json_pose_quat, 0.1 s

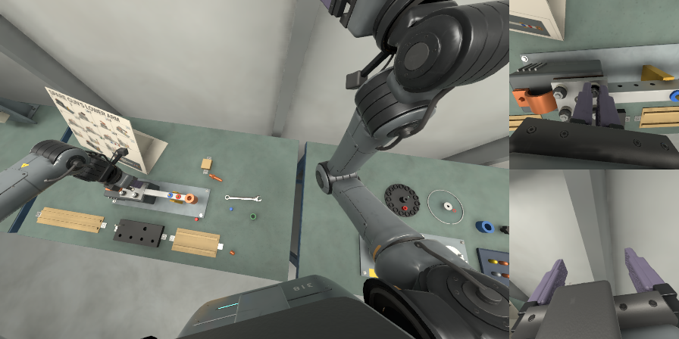R 538 -240 669, 99 0 -14, 0 -100 0, 94. L 469 425 148, 0 0 -100, -58 -82 0, 12. Base. Camera 211 -11 825, 30 -7 -95, -21 -98 0
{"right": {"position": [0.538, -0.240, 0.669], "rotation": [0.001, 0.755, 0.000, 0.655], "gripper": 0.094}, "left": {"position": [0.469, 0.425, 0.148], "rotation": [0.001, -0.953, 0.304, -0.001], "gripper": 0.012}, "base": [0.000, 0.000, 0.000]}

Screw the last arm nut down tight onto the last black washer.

{"left": {"position": [0.468, 0.425, 0.148], "rotation": [0.000, -0.848, 0.529, 0.003], "gripper": 0.000}}
